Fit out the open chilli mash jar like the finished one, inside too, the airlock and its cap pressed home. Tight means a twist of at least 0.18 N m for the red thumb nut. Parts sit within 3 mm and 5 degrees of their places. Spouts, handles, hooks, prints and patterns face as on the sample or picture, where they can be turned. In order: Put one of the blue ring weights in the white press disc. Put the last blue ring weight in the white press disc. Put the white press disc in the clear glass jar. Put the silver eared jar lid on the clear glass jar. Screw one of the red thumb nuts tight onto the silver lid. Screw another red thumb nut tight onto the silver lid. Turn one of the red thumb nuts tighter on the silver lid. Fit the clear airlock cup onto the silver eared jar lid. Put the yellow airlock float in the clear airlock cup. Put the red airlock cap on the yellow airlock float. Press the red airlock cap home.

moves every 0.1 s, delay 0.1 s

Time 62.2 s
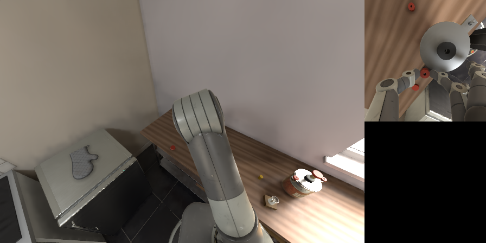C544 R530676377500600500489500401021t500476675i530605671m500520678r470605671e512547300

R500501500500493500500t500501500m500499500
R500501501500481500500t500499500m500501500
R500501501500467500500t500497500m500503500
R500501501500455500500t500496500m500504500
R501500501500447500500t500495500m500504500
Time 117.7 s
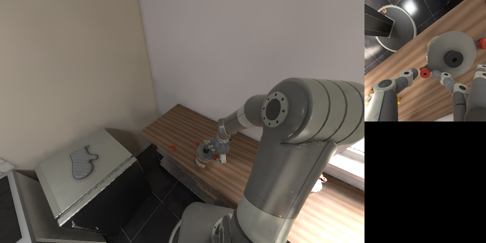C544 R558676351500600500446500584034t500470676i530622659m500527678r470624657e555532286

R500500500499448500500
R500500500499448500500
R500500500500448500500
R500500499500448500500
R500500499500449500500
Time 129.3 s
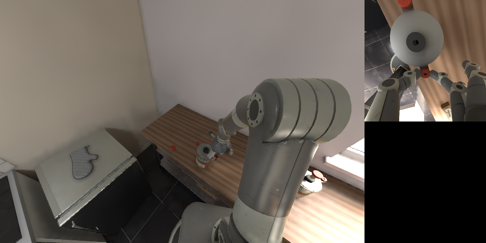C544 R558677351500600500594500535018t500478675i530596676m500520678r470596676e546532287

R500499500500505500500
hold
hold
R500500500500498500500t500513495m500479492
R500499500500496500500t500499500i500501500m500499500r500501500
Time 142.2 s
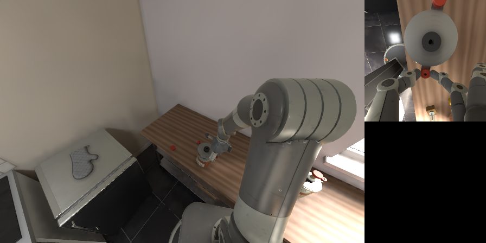C544 R557677350500600500577500563018t500478675i530613667m500520677r470617663e548532287

R500499499t500527488i500496503m500459478r500492506
R501499499500501500500i500499501r500492505
R501499499t500526488i500501500r500492505
Rr500492505
Rr500492505
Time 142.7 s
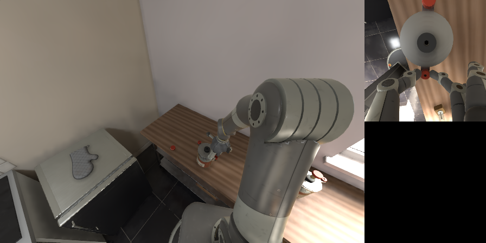C544 R557677350500600500579500561017t500479675i530608670m500519677r470605671e547532287

Ri500497502r500493504
hold
Rt500520492m500468485r500498501
R500499500500498500500t500507498i500501499m500489496r500501499
R500499500500495500500t500499500i500503498m500501500r500502499
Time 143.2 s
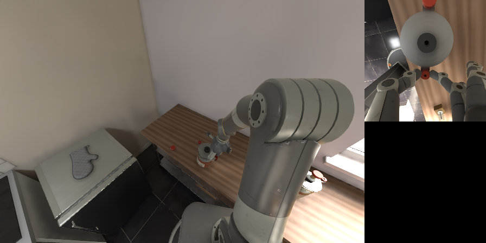C544 R557677350500600500578500562018t500478675i530606672m500520677r470600674e547532287

R500499500500494500500t500498500m500502500
R500499500500495500500t500497500m500502500
Rt500496500m500503500
R501497500t500487500i500508494m500512500r500511493
R501491500t500487500i500510493m500513500r500515490
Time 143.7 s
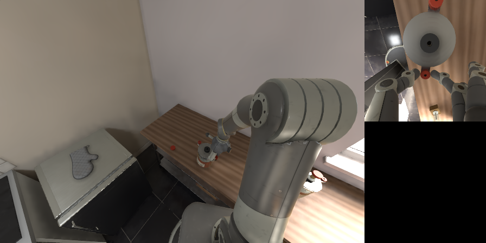C544 R557676350500600500574500568037t500469675i530612667m500529678r470607670e548532286

R500486500500499500500i500510492r500515489
R498486502499494500500t500495500i500509492r500513490
R496489505499487500500i500507494r500509493
R493493509500478500500
R491495512500471500500r500502498
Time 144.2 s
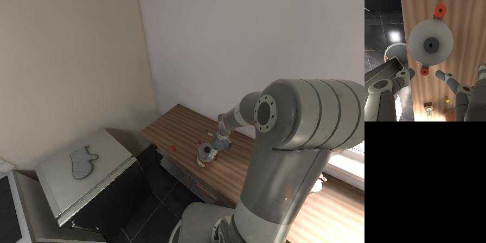C544 R555670353500600500558500581050t500462675i530624658m500536678r470624658e548531283

R489495515500465500500r500501499
R487496516500461500500
R487497516500460500500
R488498516500460500500
R488499517500460500500
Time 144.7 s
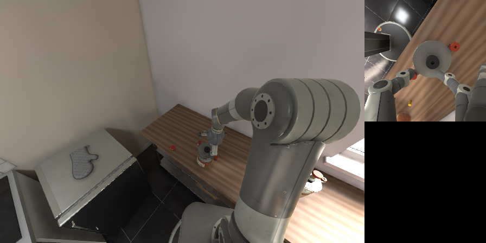C544 R549668361500600500488500599051t500462675i530624657m500536678r470625657e549533288

R488500517500460500500
R487500516500460500500
R488500516500461500500
R488500516500460501500
R488501516500460501500
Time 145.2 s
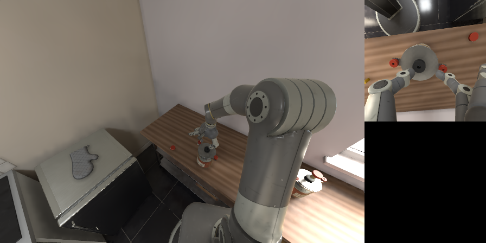C544 R541668371500600499417500555051t500462675i530624657m500536678r470625657e551536295

R488502517501461500500
R488503516501462500500
R489504514500466500500
R492504511500472500500
R494504508500481500500
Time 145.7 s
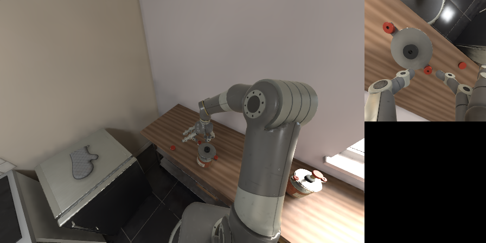C544 R535670379500600499400500494051t500462675i530624657m500536678r470625657e553540302

R496504504501490500500
R499503501501496501500
hold
R500500500500500500500
hold
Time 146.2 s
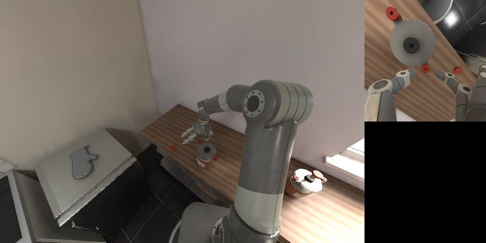C544 R534671380500600500401500488051t500462675i530624657m500536678r470625657e554541304

hold
hold
R501500500
hold
hold
R500507499t500503500m500496500
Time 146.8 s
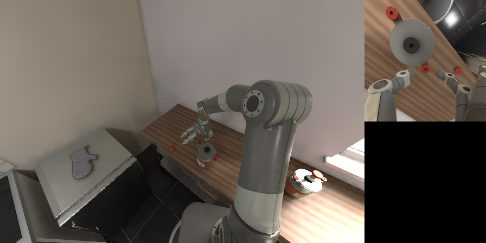C544 R534671380500600500401500488051t500462675i530624657m500536678r470625657e554541304

R500514499t500511500m500488500
R500514500
R500509500t500511500m500488500
R500505499t500511500m500489500
Rt500502500m500495499r500499501
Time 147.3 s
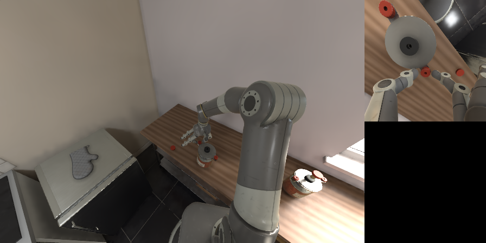C544 R534677380500600500401500488023t500475675i530624657m500522678r470625657e554544307

Rt500510496i500496503m500483493r500495505
Rt500519491i500493506m500469484r500493506
R501500500500503500500t500526488i500492506m500460478r500493506
R501500500500508500500i500492506m500461479r500492506
R501499500500521500500t500525489i500492506m500460479r500492506
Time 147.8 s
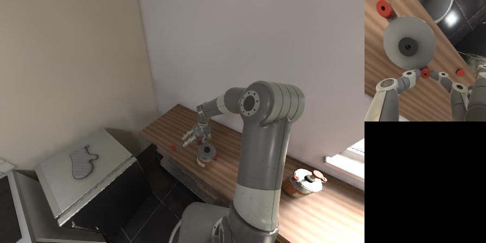C544 R534677379500600500400500492018t500478674i530617663m500519677r470618663e554544307

R501499500500535500500i500492505r500492506
R501500500500545500500i500492505r500492505
R500499500500550500500i500492505r500493504
R500499500500551500500i500492505
R500500499500551500500i500492505r500494503
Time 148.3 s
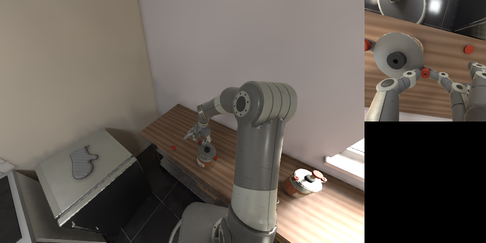C544 R534677380499600500430500571018t500478674i530604672m500519677r470605672e547543306

R500500499500552499500i500493503r500494503
R500499499499552499500i500496502r500494503
R499499499500551500500i500497501r500495502
R500500499500550500500i500497501r500495502
R500499499500541500500
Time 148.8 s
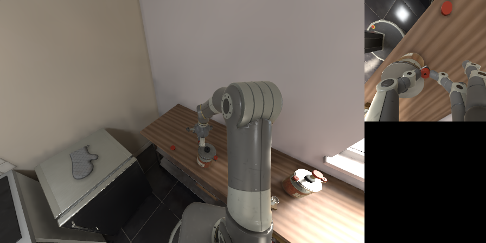C544 R534677380500600500512500599018t500478674i530596676m500519677r470597675e539543305

R500500500500529500500
R500500500500516500500
R500499500500506500500
hold
hold
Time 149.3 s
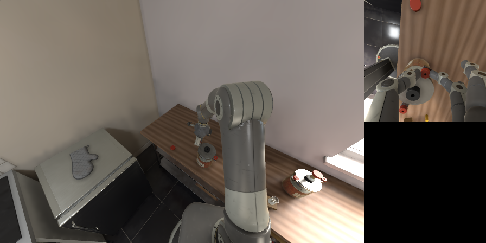C544 R535677380500600500548500588018t500478674i530594676m500519677r470595676e537543305

hold
hold
hold
R499499499
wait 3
R500499499499524500500
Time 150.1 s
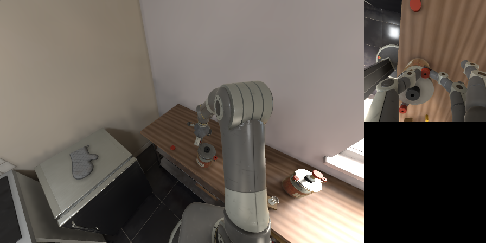C544 R534677380500600500552500585018t500478674i530594676m500519677r470595676e537543305

R500499499499543500500
R500499499500531500500
hold
R500499500500502500500
hold
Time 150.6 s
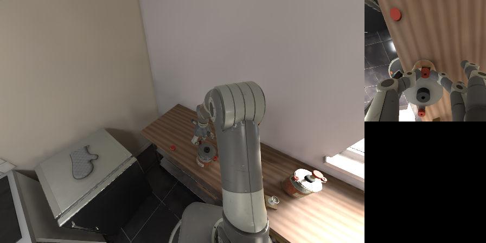C544 R534677380500600500580500560018t500478674i530594676m500519677r470595676e533543305

hold
R500499499500523500500
R500499499500543500500
R499499499500531500500
R500499500500511500500
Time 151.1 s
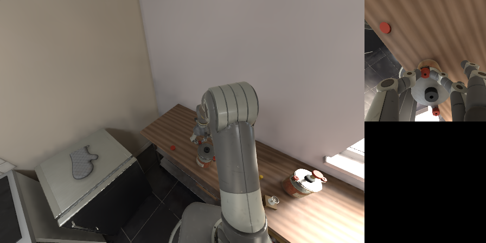C544 R534677379501600500597500524018t500478674i530594676m500519677r470595676e529544304

R500499500
hold
R500499499500501501500
hold
hold
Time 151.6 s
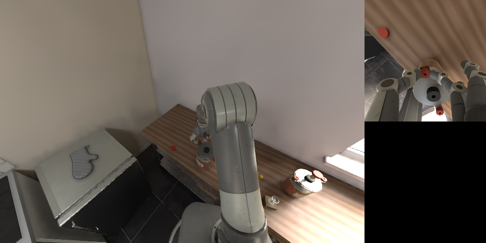C544 R534677379500600500598500522018t500478674i530594676m500519677r470595676e529544304

R500499499500500500500
hold
hold
R500499500500499500500t500513495m500479491
R500499500500497500500t500501500m500499500
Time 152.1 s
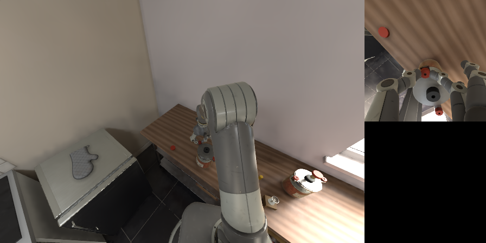C544 R534677379500600500597500523018t500478674i530594676m500520677r470595676e529544304

R500499500500495500500t500499500m500501500
R500499500500492500500t500497500m500502500
R500499500500480500500t500497500m500502500
R500498500500467500500
R500498500500460500500
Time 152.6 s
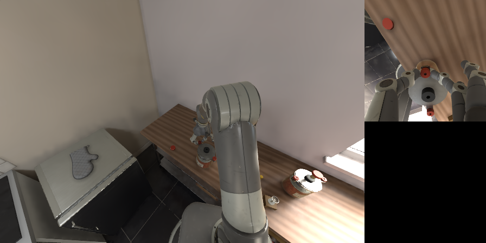C544 R534676380500600500585500553026t500474675i530594676m500523678r470595676e532543304

R500499500500457500500i500502499m500502500r500502499
R500500500499462500500t500498500i500515492m500503500r500515492
R500500500499470500500i500517491r500517491
R500500500500483501500t500497501i500516490m500502500r500516490
Ri500515490r500515489
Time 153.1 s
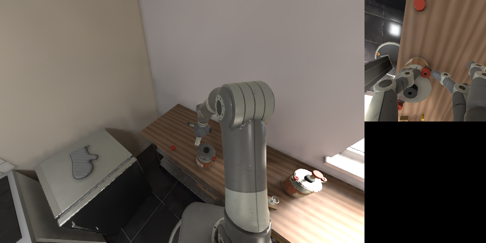C544 R534676380500600500538500593031t500472675i530610668m500526678r470611667e538542305

Ri500512491r500513490
Ri500510493
hold
Ri500503497
R501500500r500501499
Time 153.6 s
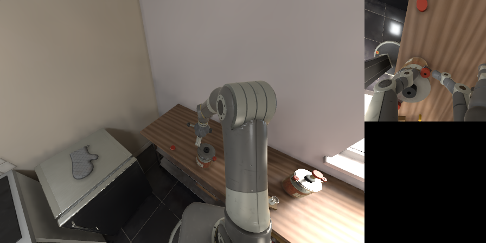C544 R534676380500600500538500593032t500471676i530624657m500527678r470624658e538542305

hold
hold
hold
R500501500500502499500t500508500m500492500
R500502500500504499500t500503499i500500501m500496499
R500502500500505500500t500512496i500497503m500482494r500495504
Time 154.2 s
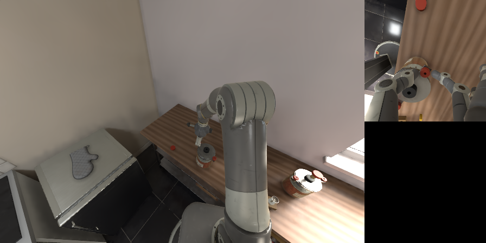C544 R534677380500600500542500591023t500475675i530625657m500522677r470624657e538543305

R500500499500509500500t500500501i500500501m500496500r500501500
R500500499500522500500t500505499i500499501m500493499r500500501
R500500500500534500500t500516495i500495504m500477491r500496504
R500500500500535500500t500526488i500493506m500463480r500493506
R500500500500528500500t500527487i500492506m500461478r500491508
